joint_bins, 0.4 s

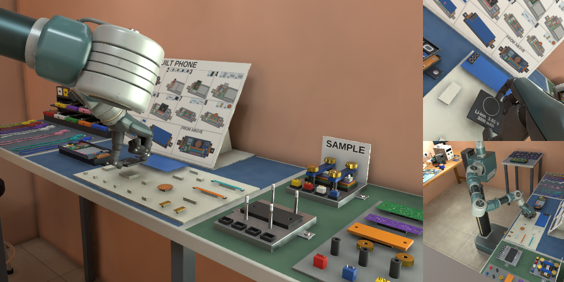R joints 66 50 -90 118 31 -70 78, 507 -111 36, 0 0 -100, 100 1 0, 34, tips 14 13 113, 15 80 113, 6 43 64, -10 41 57, -22 41 52. Torso joints 686. Base. Camera -48 -876 332, 72 65 -25, 68 -74 1

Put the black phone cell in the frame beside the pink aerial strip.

143 75 126 117 130 79 140 53 128 128 128 128 128 128 128 129 128 127 129 126 128 129 127 128 128 128 128
